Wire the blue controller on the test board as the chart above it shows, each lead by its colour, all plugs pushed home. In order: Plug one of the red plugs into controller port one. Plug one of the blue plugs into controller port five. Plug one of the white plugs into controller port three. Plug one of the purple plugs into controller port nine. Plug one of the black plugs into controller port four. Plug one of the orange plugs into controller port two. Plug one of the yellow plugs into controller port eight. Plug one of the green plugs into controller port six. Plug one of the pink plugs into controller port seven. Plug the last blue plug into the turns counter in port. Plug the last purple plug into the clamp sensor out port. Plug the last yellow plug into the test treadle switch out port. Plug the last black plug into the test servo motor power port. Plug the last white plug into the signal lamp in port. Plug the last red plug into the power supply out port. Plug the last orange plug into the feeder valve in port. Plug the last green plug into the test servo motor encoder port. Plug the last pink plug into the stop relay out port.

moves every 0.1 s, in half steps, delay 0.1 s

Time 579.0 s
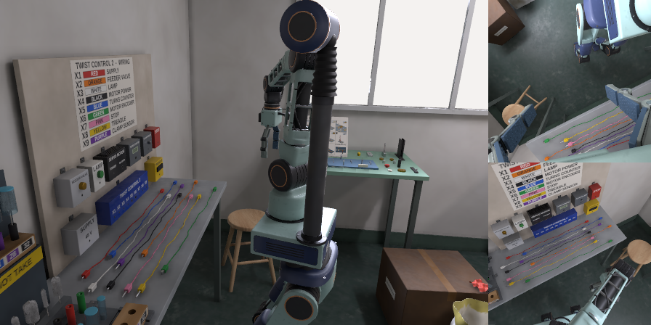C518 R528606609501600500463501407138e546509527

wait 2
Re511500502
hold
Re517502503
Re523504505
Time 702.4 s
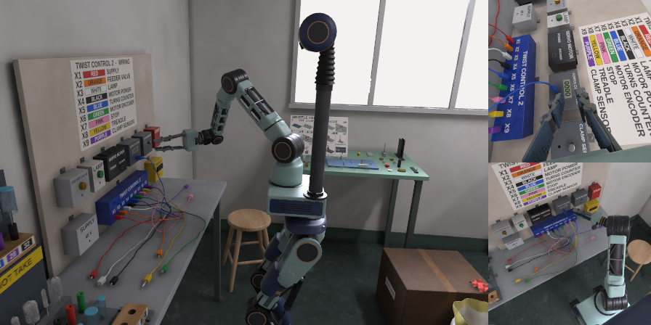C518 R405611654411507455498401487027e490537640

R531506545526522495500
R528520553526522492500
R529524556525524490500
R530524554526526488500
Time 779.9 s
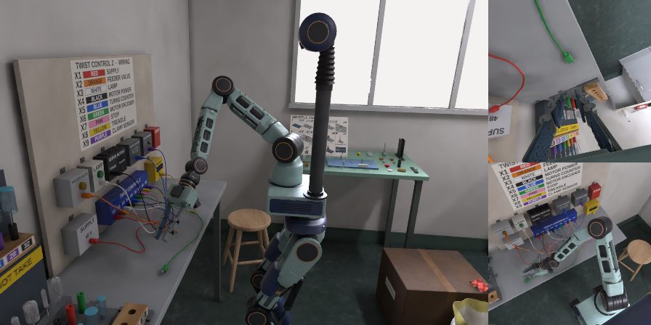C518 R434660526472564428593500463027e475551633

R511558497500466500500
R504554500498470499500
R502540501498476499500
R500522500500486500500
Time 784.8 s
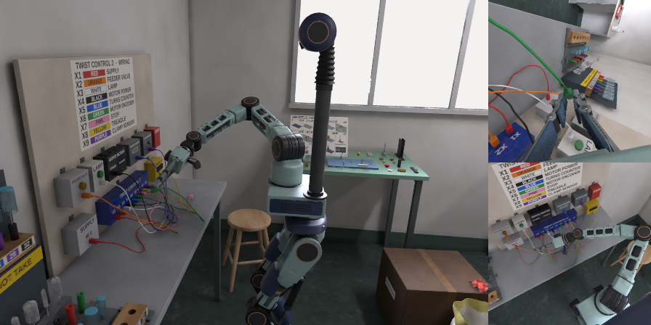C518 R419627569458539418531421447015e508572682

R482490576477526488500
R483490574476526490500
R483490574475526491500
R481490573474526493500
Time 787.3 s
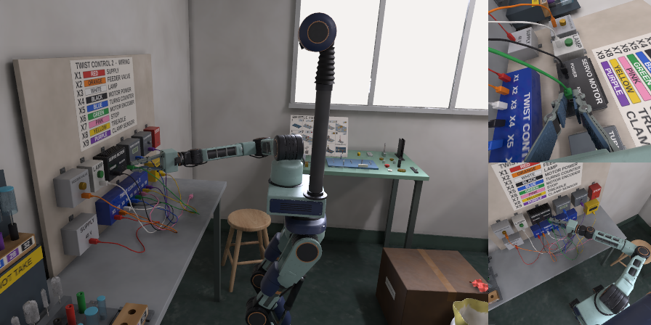C518 R385625614416500446500400500015e524621689

R477500502
R473500502
R471500505
R474500505
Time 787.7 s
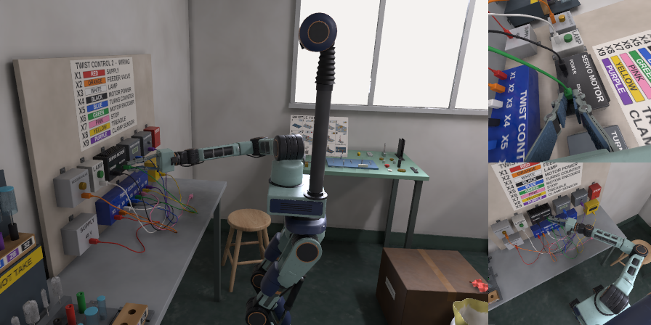C518 R382625615417501445499400500015e520620688

R475500503
hold
hold
R492500502
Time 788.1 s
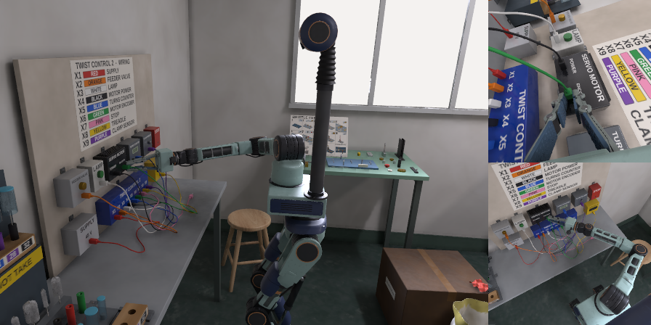C518 R381625615417501444499400500015e519620688

R503500499
R504500500
hold
hold
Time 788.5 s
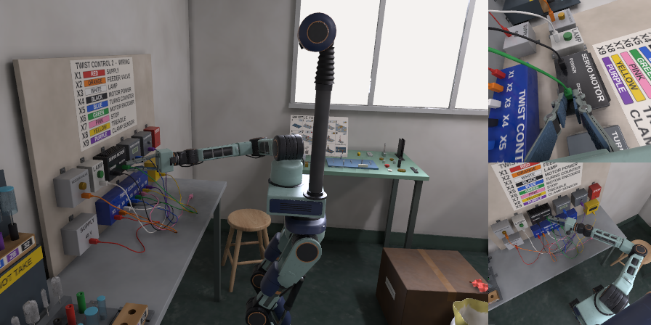C518 R381625614416500446500400500015e520621688

R503500499500498500512
hold
hold
R502500501
hold
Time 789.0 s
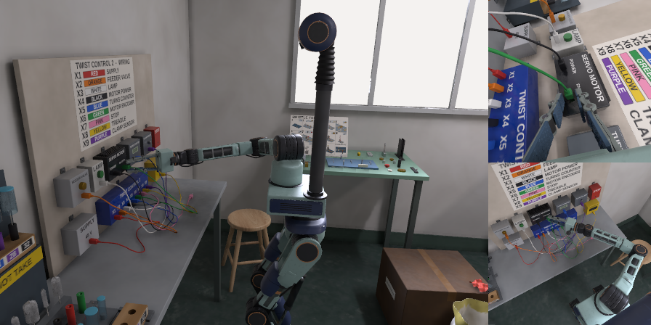C518 R381625614416500445500400500027e520621688

hold
R502500501
R510500506
R524498515
R542490524501502498500
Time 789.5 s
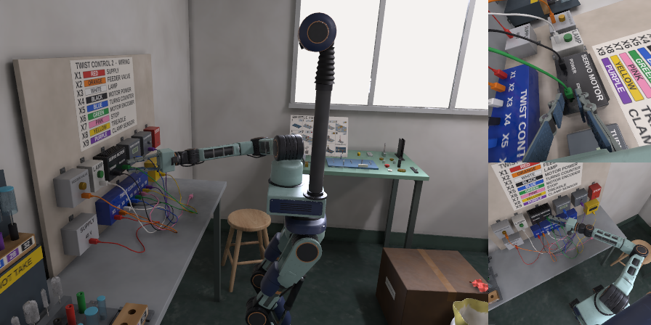C518 R383625615416500445500400500027e521621688

R554476526503506495500
R557452519507510493500
R553436509511514490500
R549442509513518487500
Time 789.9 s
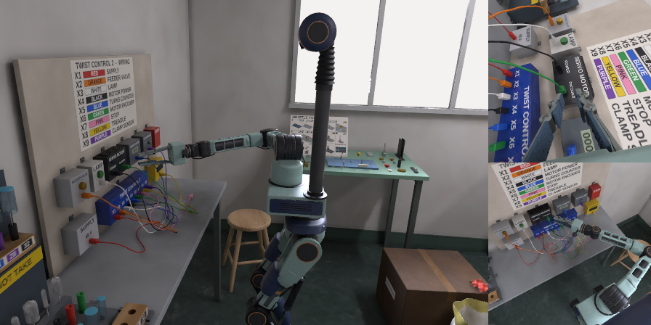C518 R395617620413505451496400496027e533610693

R544458516515520483500
R538488530516522482500
R532510543519524481500
R530524551519524481500
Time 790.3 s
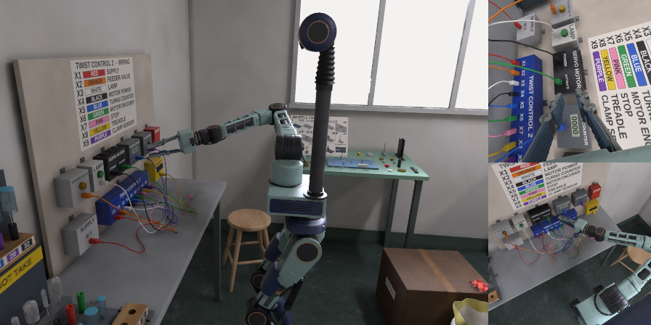C518 R404610626408522467482403487027e542580692

R530528551517526480500
R531528552517526480500
R530528551518526478500
R530528554518526478500
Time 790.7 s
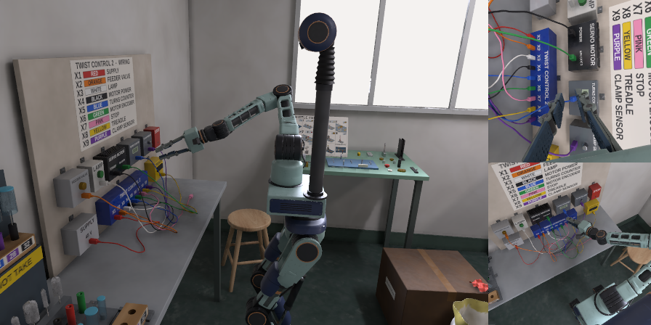C518 R411616637408538489464409479027e546558685

R531528552518526478500
R530526551518524478500
R530528551516524477500e472422427
R532530550517526476500e468432426
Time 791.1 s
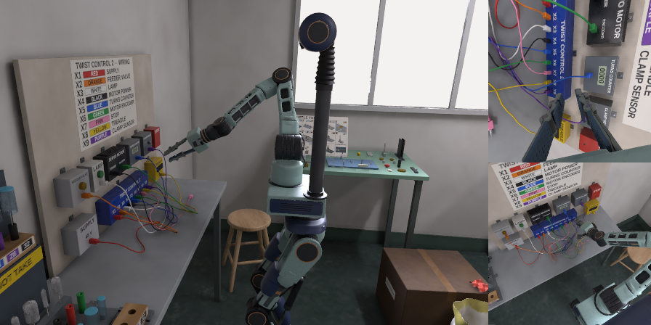C518 R419623650417554515444421476027e543534667

R532530550517526476500e460442428
R531534549517524476500
R529536548517524476500
R530538547516524474500
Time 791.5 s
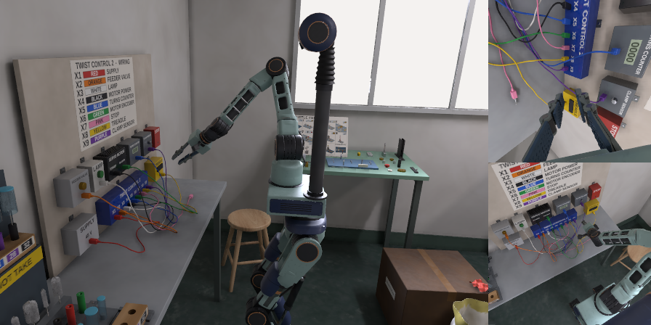C518 R426631661433564537427435479027e533525654

R529540544516524474500
R528544543516524474500e440514498
R522546537514522473500e436528512
R518554525515522472500e421540517
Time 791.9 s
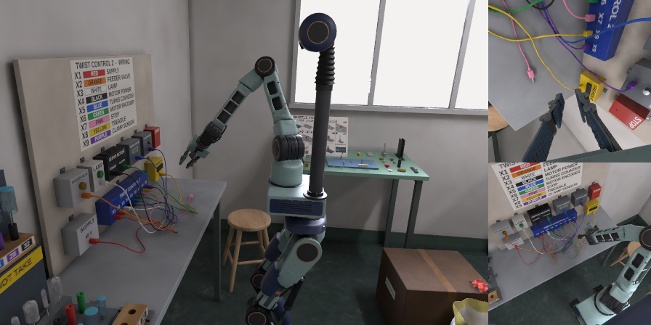C518 R431639670451569553414450485027e524525652

R512560512515522472500e408552516
R504566505515522472500e401564512
R502566501513520471500e401572505
R503566499512520472500e407574499
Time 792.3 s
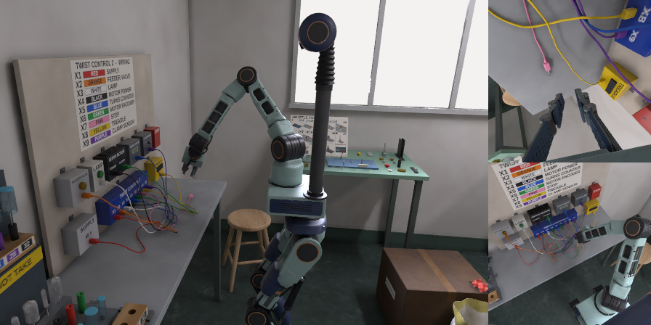C518 R433652673476570567404471496027e505536655

R501566498512518472500e410578494
R501564498511516471500e419580490
R503558499509516475500
R503544499507512481500
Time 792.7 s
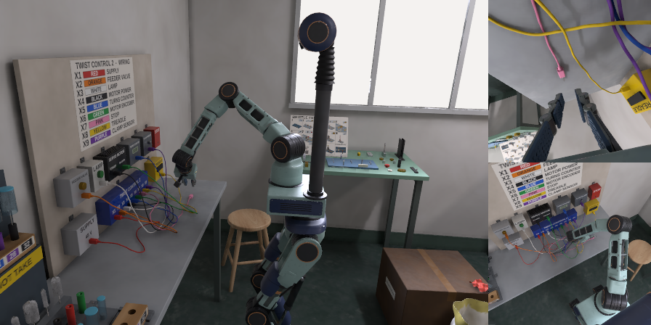C518 R434666673500566575401492508027e485553654

R501528498503506488500
R500512500501502494500
hold
hold
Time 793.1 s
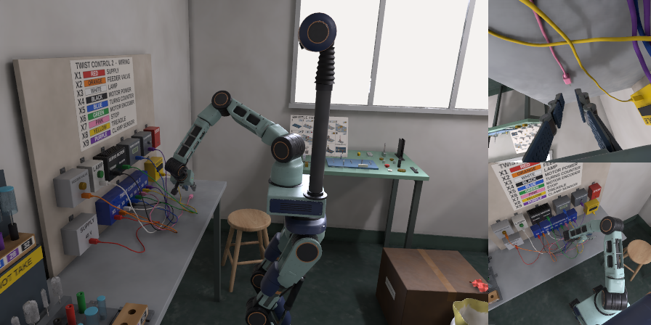C518 R434672673510564577401501512027e478562651

R498500499499500502500
hold
R501506503
R500516507
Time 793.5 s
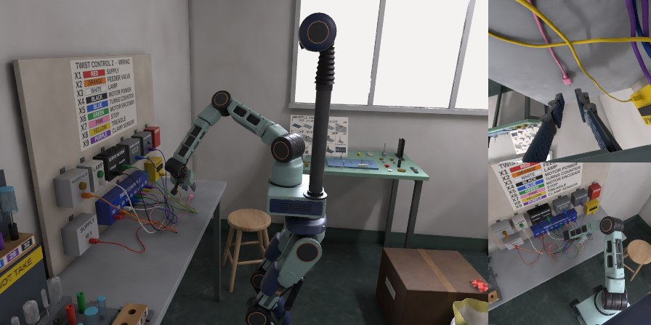C518 R434672673509564576401500512027e478562651

R499524509
R497530508
R500530504
R501526503
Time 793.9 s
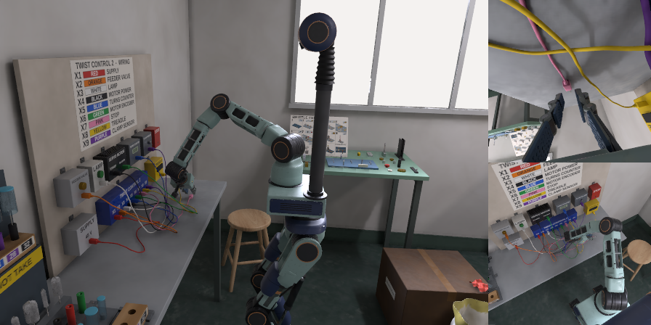C518 R434677675510564576401500512027e476566652

R500518500
R498514499
R498506499
R500502500
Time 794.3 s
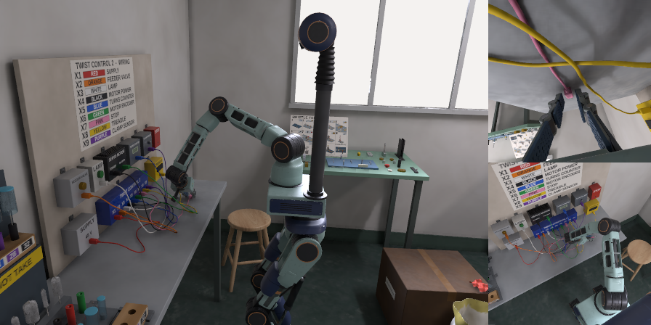C518 R433681675509564576401500512027e475569652

R502500501500500500473
hold
hold
hold
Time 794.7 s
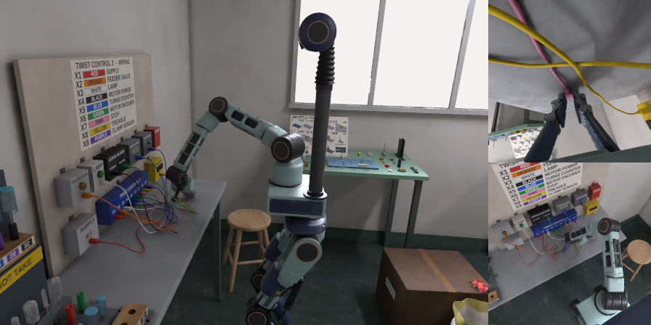C518 R434681675509564576401500512016e475569652

hold
hold
hold
hold
R497486501500496500500
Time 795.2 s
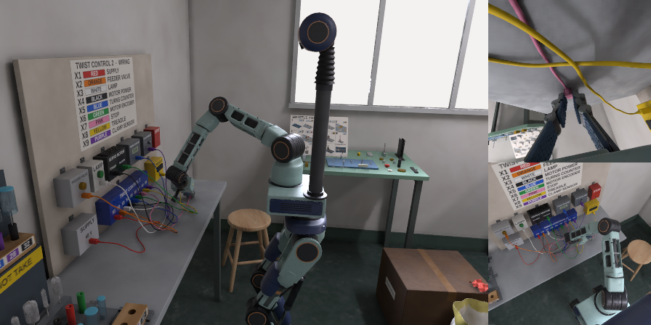C518 R434681675509564576401500512015e475569652

R493470500500492500500e512478503
R490448501500488500500e523460505
R490434505500482500500e534442502
R489426510500474500500e546428502
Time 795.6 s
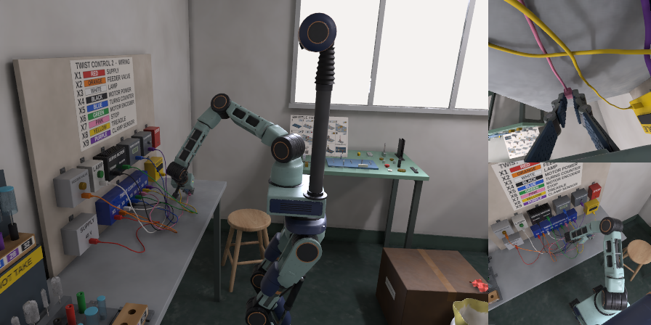C518 R432675675505564577400500507015e478564652

R492426514500468500500e555426503
R494428517500464500500e563424504
R496430518500462500500e572424502
R496432518500464500500e577428498
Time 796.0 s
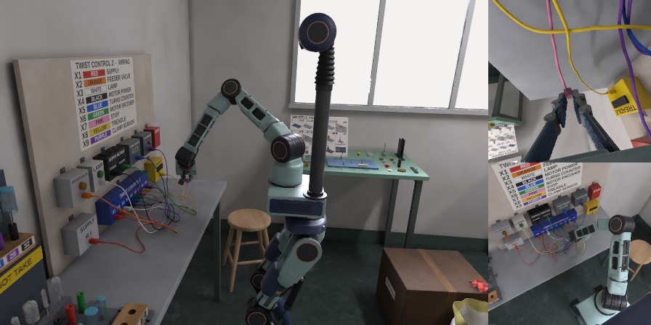C518 R430659678487564576401500483015e490547653

R496432518500462500500e583430490
R497432517500462500500e585432484
R497432517500462500500e586436478
R496434518500462500500
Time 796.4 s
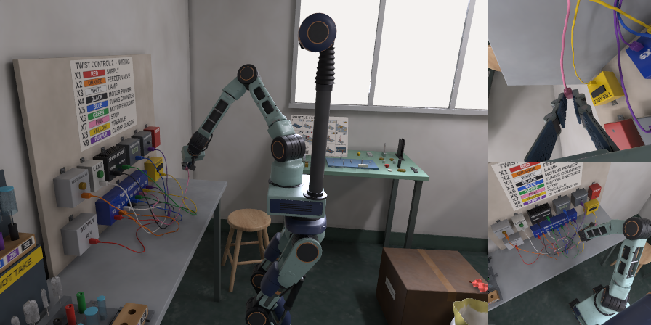C518 R429643682465564569411500455015e508532651

R495438523500462500500
R494448532499464502500
R493460542499462502500
R492470551500462500500
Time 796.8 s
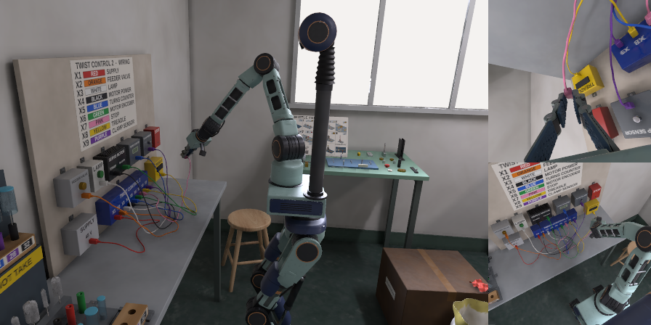C518 R428630687447564556427500432015e525521645

R492476559500462500500
R491478560499462502500
R490480562499460502500
R482482555501464503500
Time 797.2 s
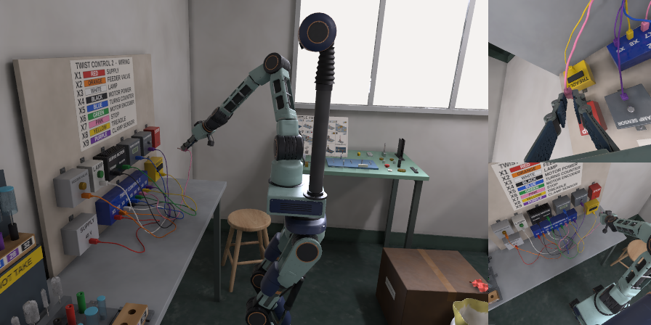C518 R427624699434564538450500413015e536522650

R471486543501468503500
R455494531500474500500
R441500520500478500500
R434502508502480501500
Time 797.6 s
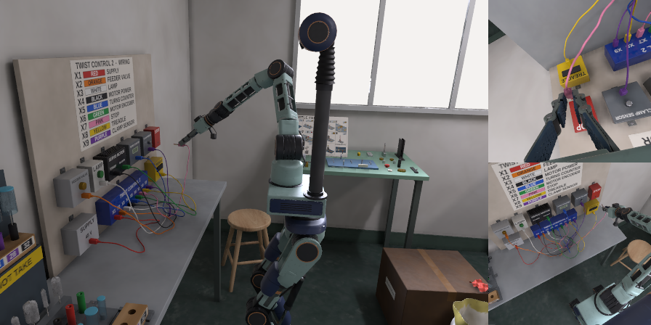C518 R421621709426564520473500404015e539529661

R437502506501484503500e455530524
R452502506501488503500e463524515
R470502503500492500500e478516510
R487500502
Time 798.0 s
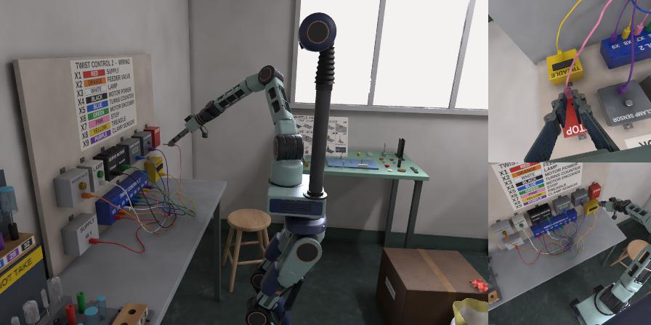C518 R407622711424564510486500401015e529536667

hold
hold
hold
R494492506
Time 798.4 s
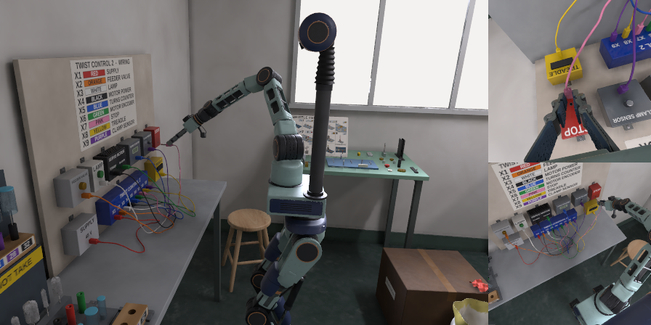C518 R406622711424564509488500401015e528537667

R489488510
R484488511
R483492508
R482496506502500501500
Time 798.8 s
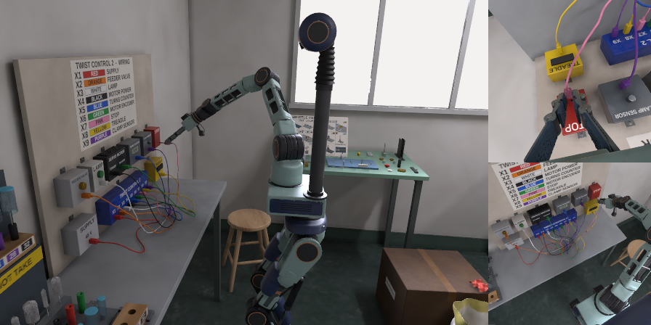C518 R403620713424564509488500401015e526537667

R479498504
R476500504
R470498503
R467500503
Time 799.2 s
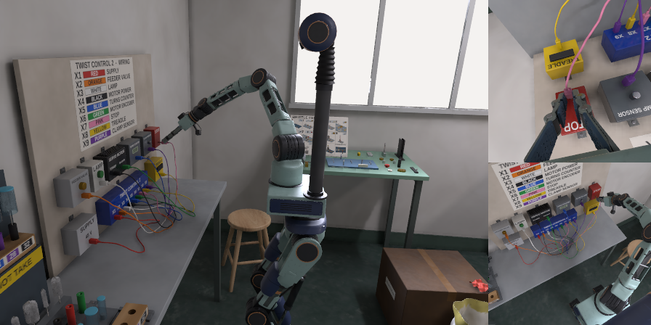C518 R399620714424565509488500401015e522538667

R465500504
R466498505
R462500505
R469498504
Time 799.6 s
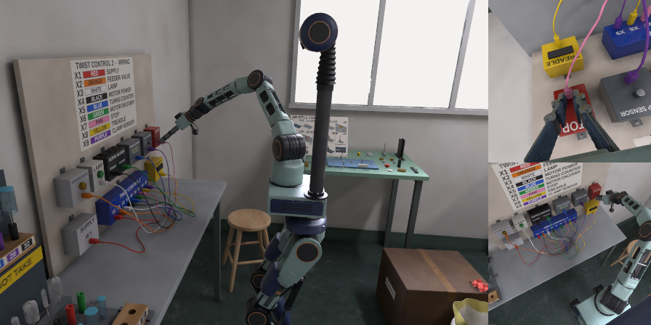C518 R395620714425565509488500401015e517540666

R480498502
hold
hold
R492498502
R500498500501500503500
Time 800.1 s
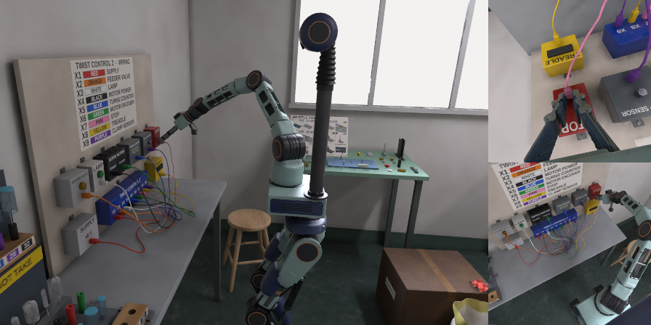C518 R394620714425565509488500401015e516541666

R503498499
hold
hold
R501498498500500500512
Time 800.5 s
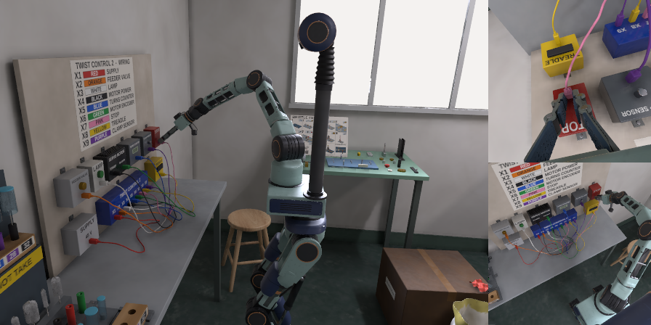C518 R394620714424564509488500401015e517540667

hold
hold
hold
hold
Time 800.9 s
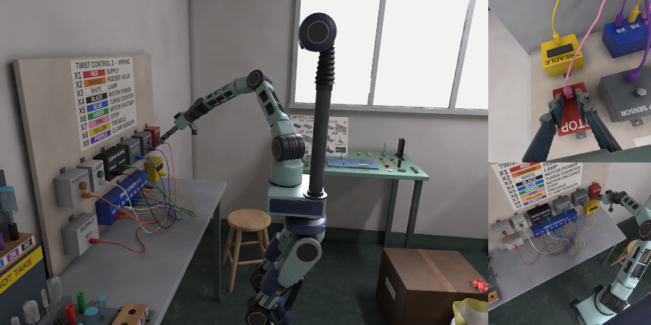C518 R394620714424564509488500401027e517540666

hold
R510492499
R520484498
R538470495
R553462495
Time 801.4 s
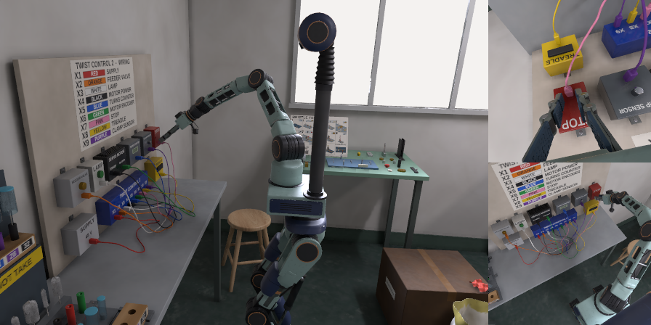C518 R397617714424564509488500401027e522537665

R566456492
R579458490
R586462490
R589464489
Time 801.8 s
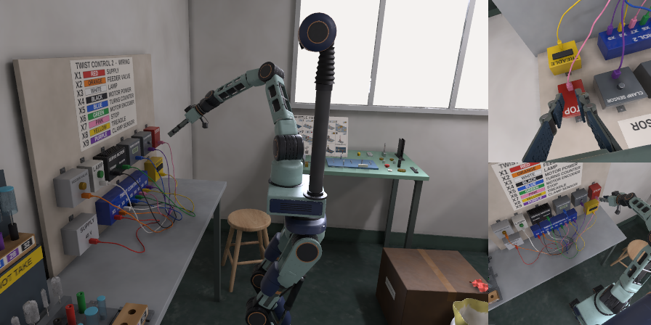C518 R411609712424564510487500401027e532530661

R586468490
R577474489
R556482492
R535488496
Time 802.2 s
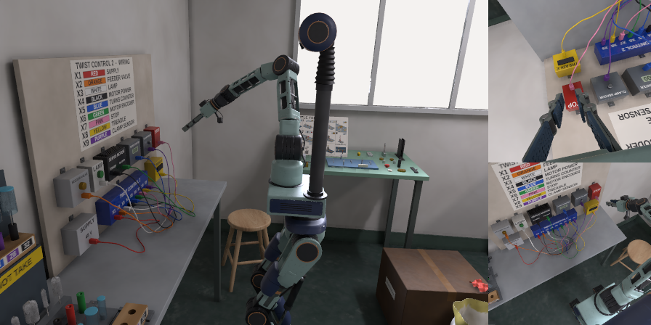C518 R429602710424564510487500401027e546523652

R515494498
R504498500
hold
hold
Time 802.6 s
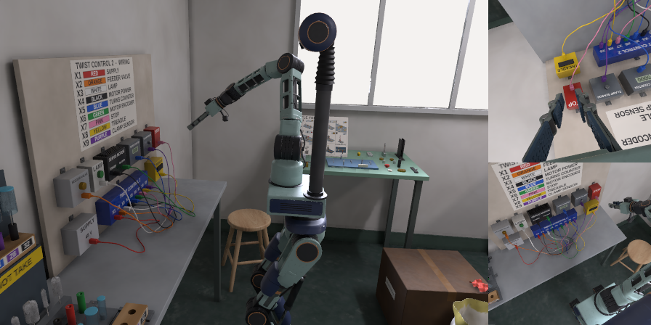C518 R434600709424564509488500401027e549521650

hold
hold
hold
hold
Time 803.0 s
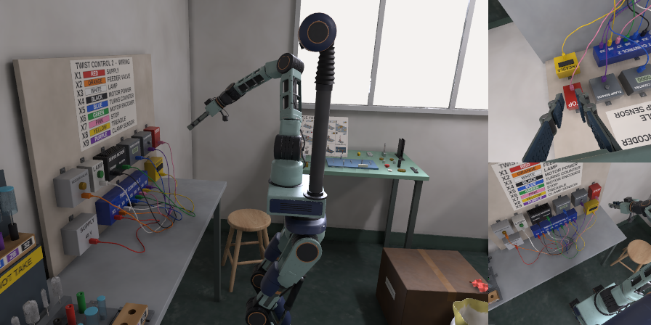C518 R434600709424564509488500401027e549521650

hold
hold
hold
hold
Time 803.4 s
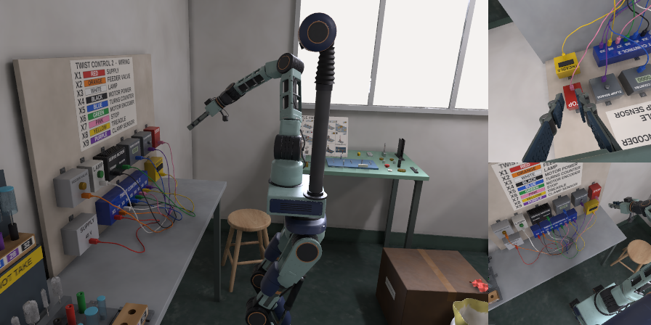C518 R434600709424564509488500401027e549521650

done
